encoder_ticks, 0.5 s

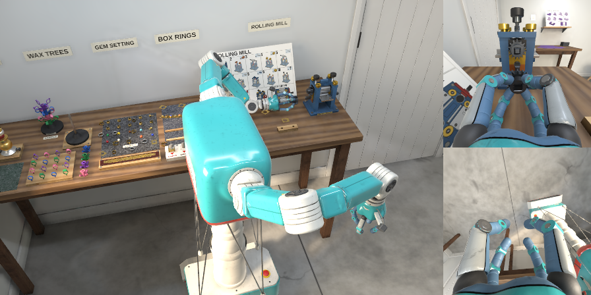R joints -7 131 11 112 -51 75 79, 348 -432 221, 0 1 -100, -54 84 1, 35, tips 0 -25 123, 24 0 123, 0 24 123, -24 0 123. L joints 27 91 -73 118 -65 -56 -79, 469 452 72, 100 -7 0, -5 -70 71, 21, tips 0 19 122, 16 0 122, 0 -15 122, -17 0 123. Torso joints 419. Base. Camera -222 -1069 1252, 15 73 -67, 97 -25 -5
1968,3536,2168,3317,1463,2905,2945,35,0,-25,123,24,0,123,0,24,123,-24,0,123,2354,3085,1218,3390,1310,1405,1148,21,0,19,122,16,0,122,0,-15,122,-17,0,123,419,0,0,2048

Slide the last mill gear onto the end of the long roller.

1969,3535,2167,3318,1463,2906,2946,35,0,-25,123,24,0,123,0,24,123,-23,0,123,2386,3054,1233,3339,1313,1449,1140,6,0,-4,108,-12,0,103,-1,12,105,13,0,103,419,0,0,2048
